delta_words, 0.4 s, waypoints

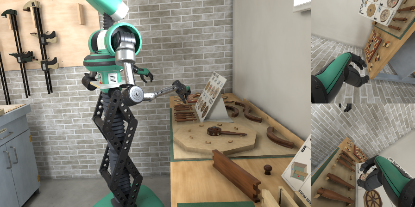R 172 374 1609, 28 87 41, 11 -45 88, 26, tips 15 26 124, 23 67 125, 6 67 125, -10 40 66, -21 39 60. L -78 288 2022, 28 82 50, -96 25 13, 26, tips 15 -26 124, 24 -67 126, 7 -68 125, -10 -41 66, -21 -39 59. Base. Camera 1344, -2 23 97, 100 7 0

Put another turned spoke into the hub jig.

R left 24 down 57 away 122 tipnear 10 ccw 10 tipleft 13t500500500i500500500m500499500r500500500l500500500 L right 0 tipaway 0t500500500i500501500m500500500r500500500l500500500
